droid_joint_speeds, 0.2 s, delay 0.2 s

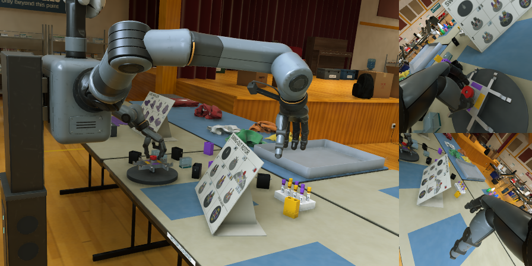R joints 58 124 -64 94 143 -63 -52, 441 -558 1182, -1 0 -100, 84 54 -1, 96, tips 17 -13 122, 29 106 123, 6 107 125, -18 107 121. L joints 6 87 -38 121 62 -28 13, 481 311 902, -2 -2 -100, -85 52 0, 34, tips 16 -22 124, 26 -72 125, 6 -72 124, -13 -41 66. Torso joints 732. Base. Camera -249 -1249 1425, 51 83 -23, 86 -51 8

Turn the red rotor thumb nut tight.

[0.00, 0.00, -0.01, 0.00, 0.00, 0.00, -0.01, 0.00, 0.000, 0.000, 0.000, 0.000, 0.000, 0.000, 0.000, 0.000, 0.000, 0.000, 0.000, 0.000, -0.18, -1.04, 0.17, 0.14, -1.65, -1.61, 1.93, 0.65, 0.000, 0.000, 0.000, 0.000, 0.000, 0.000, 0.000, 0.000, 0.000, 0.000, 0.000, 0.000, 0.002, 0.000, 0.000, 0.00]
